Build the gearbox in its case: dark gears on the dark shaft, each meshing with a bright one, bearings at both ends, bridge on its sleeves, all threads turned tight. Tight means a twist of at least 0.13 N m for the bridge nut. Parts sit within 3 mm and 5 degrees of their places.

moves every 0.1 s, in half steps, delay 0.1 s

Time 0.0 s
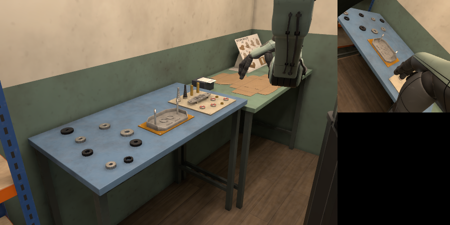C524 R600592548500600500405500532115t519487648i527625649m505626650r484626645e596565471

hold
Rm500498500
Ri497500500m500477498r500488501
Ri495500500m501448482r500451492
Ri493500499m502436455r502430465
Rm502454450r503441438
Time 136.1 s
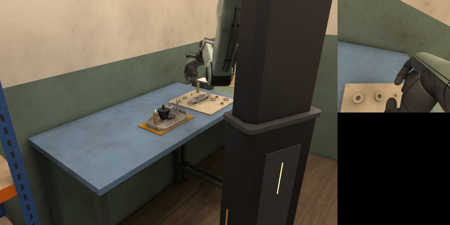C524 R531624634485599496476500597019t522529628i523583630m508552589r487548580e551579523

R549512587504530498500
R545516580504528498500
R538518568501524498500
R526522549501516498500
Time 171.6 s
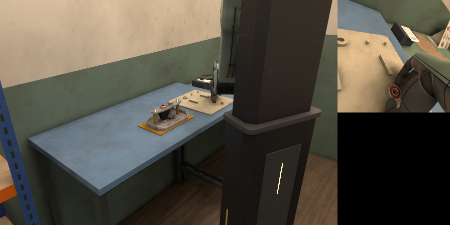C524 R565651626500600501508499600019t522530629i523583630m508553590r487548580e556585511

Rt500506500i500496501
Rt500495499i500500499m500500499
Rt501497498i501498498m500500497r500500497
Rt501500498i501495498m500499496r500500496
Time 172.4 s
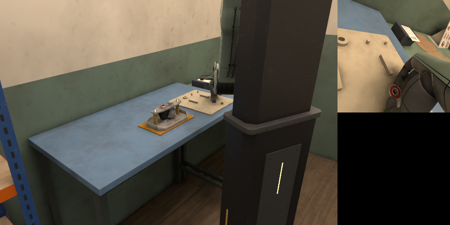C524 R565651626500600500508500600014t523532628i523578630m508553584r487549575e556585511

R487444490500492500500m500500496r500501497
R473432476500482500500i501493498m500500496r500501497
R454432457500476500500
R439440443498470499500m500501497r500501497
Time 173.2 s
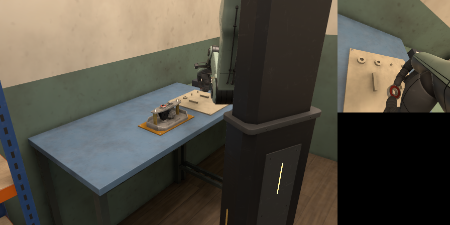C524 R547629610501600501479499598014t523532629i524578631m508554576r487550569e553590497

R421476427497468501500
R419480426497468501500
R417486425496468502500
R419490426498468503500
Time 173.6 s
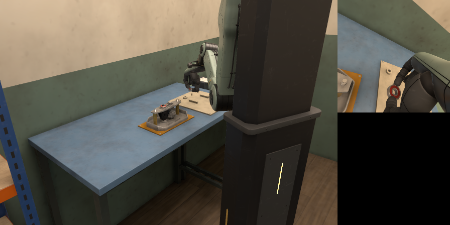C524 R528623591501600501454500589015t523533629i524578631m508555576r487551567e551592486

R420494424499468502500
R420500424499468502500
R424508429497470501500
R435514438497474501500
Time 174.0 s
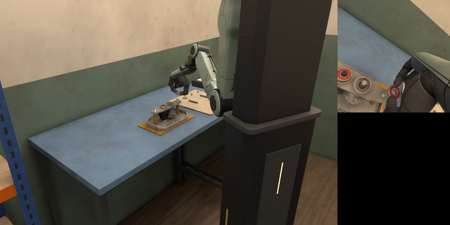C524 R510622575501600501434500575015t523533629i524578631m508555576r487551567e550593477

R452520456499482502500
R470524472498492503500
R485518486
R496506495499498502500
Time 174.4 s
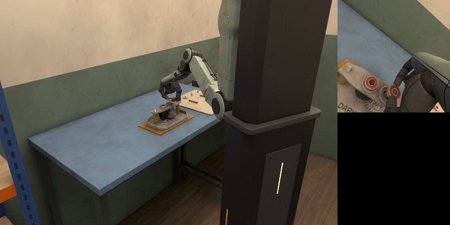C524 R501626567501600500427500568015t523532629i524578631m508555576r487551567e551593471

hold
hold
R497502501
R497506501
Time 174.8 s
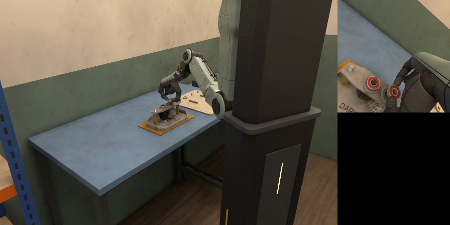C524 R501626566500600500426500567015t523533629i524578631m508555576r487551567e551593471

R499508502
R500508500
R500508500
R501510498
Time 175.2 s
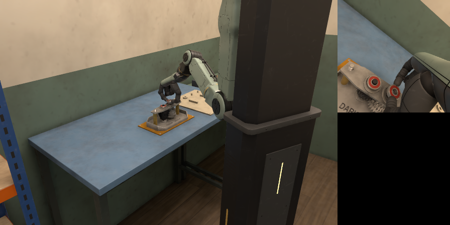C524 R501628566500600500426500567015t523533629i524578631m508555576r487551567e551593471

R500510500
R500508500
R500506500
R500502500
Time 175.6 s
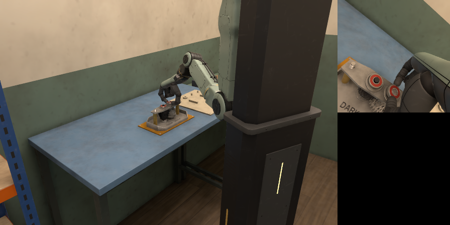C524 R501630566500600500426500567015t523533629i524578631m508555576r487551567e552593470

hold
hold
Rt499503498
Rt499502499i500497499
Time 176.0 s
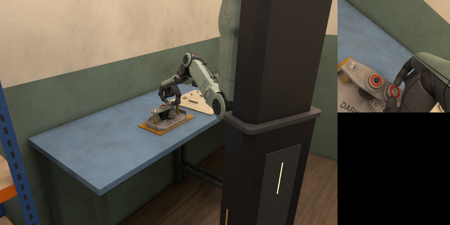C524 R501630566500600500426500567015t523533629i524578630m508555576r487551567e552593470

R500498500t500499500i500500501
Ri500501500
R500496500t500499500
R500492500t500499500i500501499
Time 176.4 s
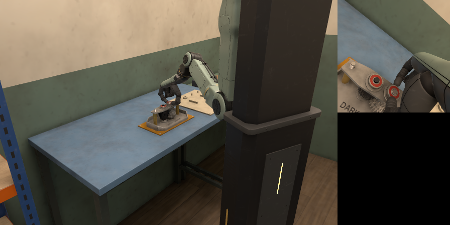C524 R501630566500600500426500567016t523531629i523579631m508555576r487551567e552593470

R500488500t500498500i500502500
Rt500499500i500503500m500499504r500499504
Rm500498508r500497507
Rm500498509r500497508
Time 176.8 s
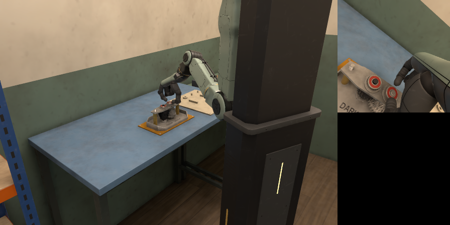C524 R501628566500600500426500567019t523530629i523581631m508554577r487551568e551593471

Ri499500500m500499508r500499507
Rt500502500i500498500m500500506r500500506
R500498500t499506499i500495500
hold
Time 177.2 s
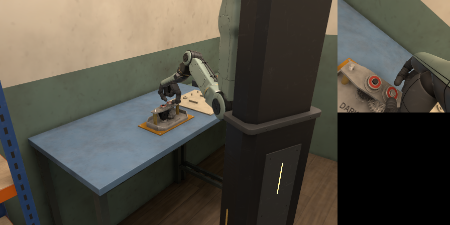C524 R501628566500600500426500567016t523531629i523581630m508552588r487548578e551593471

Ri501495500
Rt500501500i500496500
Rt500501500i500497500
Rt500502500
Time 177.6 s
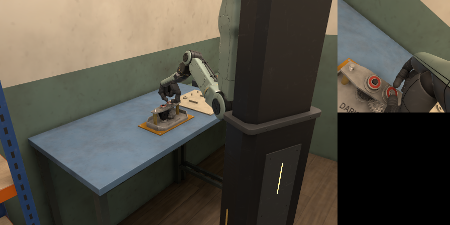C524 R501628566500600500426500567008t522536628i524575631m508552589r487548579e551593471

Rt500501500
Ri501497499
Rt501503499i501495498m500500497r500500497
Rt501500500i500500501m500500501r500500501
Ri499501500r500500501
R502500501t500500501i500503501
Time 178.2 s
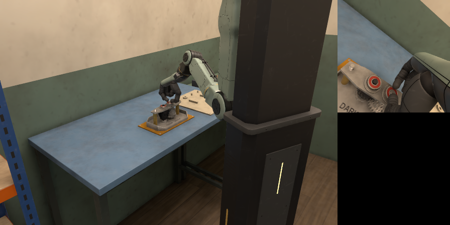C524 R501628566500600500426500567004t522539628i525571629m508552588r487548578e551593471

Ri500501500
hold
R500502500
R500506500
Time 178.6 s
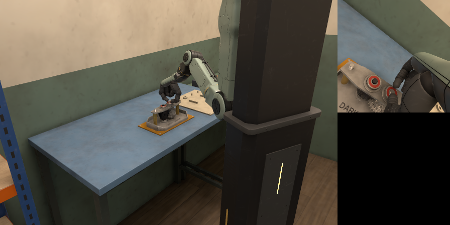C524 R501628567500600500426500567005t523539629i524573630m508552590r487548580e551593471

R501506498
R501504498
hold
hold
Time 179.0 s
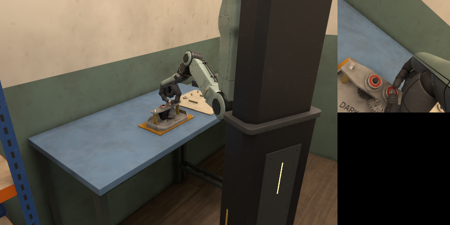C524 R501629566500600500426500567005t523539629i524573630m508552590r487548580e552593470

Rt500497500i499505501
R500500500t500494500i499508500
Rt499493502i498509501
R499494502t500496500i499507501
R505476503i500501500
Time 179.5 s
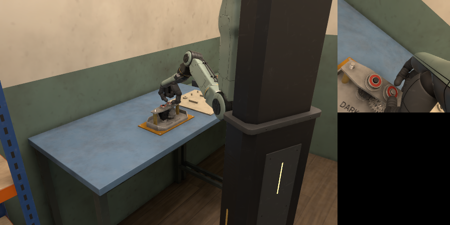C524 R501629566500600500426500567014t522534629i523580630m508552590r487548580e552593470

R514462508500502500500t500500499i500498500
R536464522500506500500
R559472537500512500500
R578484549500516500500
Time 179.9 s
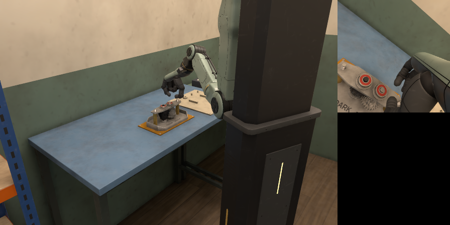C524 R507622570500600500428500570015t522532629i523581631m508552590r487548580e551593473

R588492552498516499500
R589498553499516497500
R590502556501518498500
R590506556501518498500
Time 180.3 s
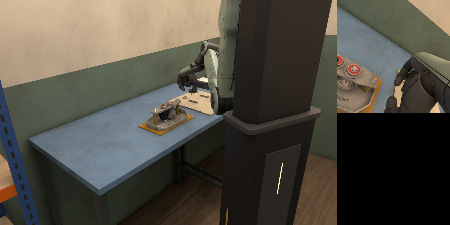C524 R526620581500600500438500578015t522532629i523581631m508552590r487548580e551593479

R589510553501518498500
R589514553501518498500
R589518553501518498500
R587522554501518498500
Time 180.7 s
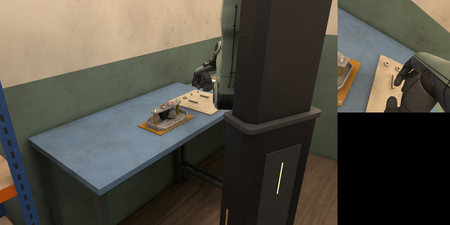C524 R543622592499600500447500585015t522532629i523581631m508552590r487548580e553592488

R585526553499518497500
R583532552501518498500
R581540548501518498500
R571548542501518498500
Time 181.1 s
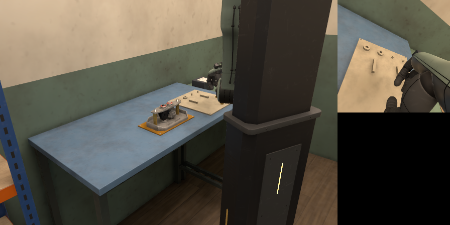C524 R565629605499600499461500592015t522532629i523581631m508552590r487548580e558590497

R554552534502514497500
R534550521502508497500
R515542510501504498500
R505522503
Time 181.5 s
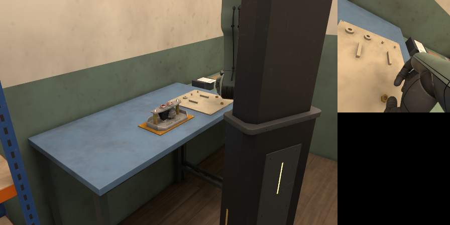C524 R575640611499600499469501595015t522532629i523581631m508552590r487548580e562588503

R500506500
hold
hold
R498522499501502498500
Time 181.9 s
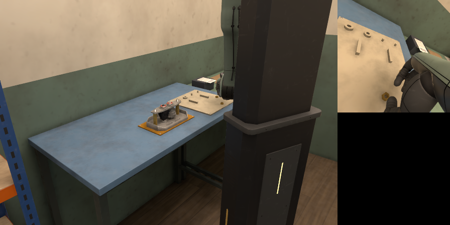C524 R575642611500600500469500595015t522532629i523581631m508552590r487548580e562588503

R498544499
R498544499
R500532500
R500518500
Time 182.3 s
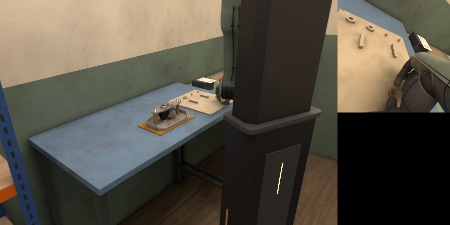C524 R575650611500600500470500595015t522532629i523581631m508552590r487548580e562588502

hold
hold
Rt500503500i500497500
Rt500504500i501495500
Rt500504500
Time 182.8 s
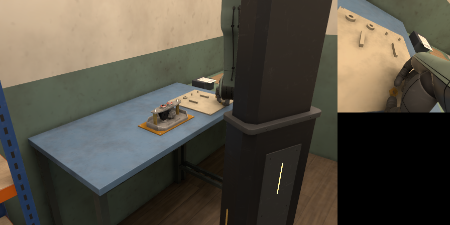C524 R575651611500600500470500595014t522533629i523580630m508552590r487548580e562588502

Rt500503500i500496501
Ri500496501
Rt500502500i500496501
Rt500502500i501496501
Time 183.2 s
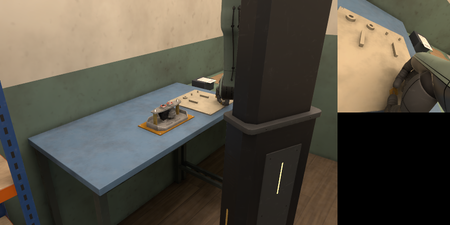C524 R575651611500600500470500595006t522537629i524573630m508552590r487548580e562588502

Rt500503500i501495501
Rt500500499i500499499m500500499
Rt500502498i500498498m500500497r500500497
Rt501505497i501496497m500499496r500500496
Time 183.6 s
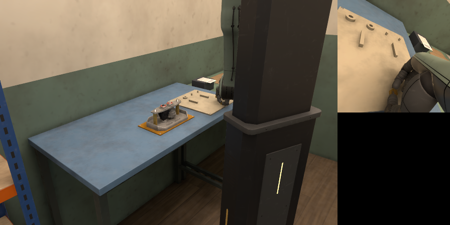C524 R575651611500600500470500595005t522538629i524571630m508552589r487548580e562588502

Rm500500496
Rt501506498i501495498m500500496r500500496
Rm500500496
R498492499m500500496r500500497
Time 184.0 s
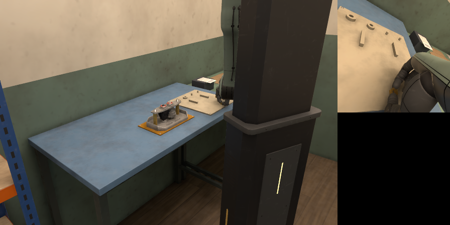C524 R575651611500600500470500595003t523539628i525570630m508552585r487548575e562588502

R498476499m500500496r500501497
R490456494500496500500
R475444484500486500500m500500496r500501497
R455440470500476500500
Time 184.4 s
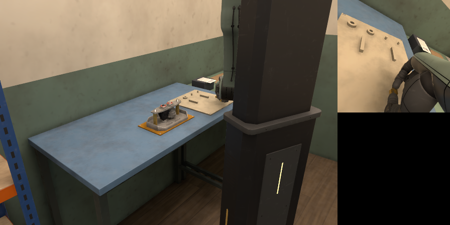C524 R574644610501600500468500595003t523539628i525571630m508552579r487549571e561588501

R435442457499468502500m500501497r500501497
R421450448499462502500
R416460445497462501500
R415466444497462501500m500501500r500501499
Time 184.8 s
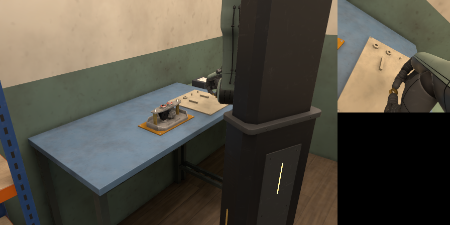C524 R561633602501600501448499586003t523539628i525571630m508553576r487550568e558590496

R411470442499462502500
R409476441499462502500
R409480441496462502500
R409482441496462502500
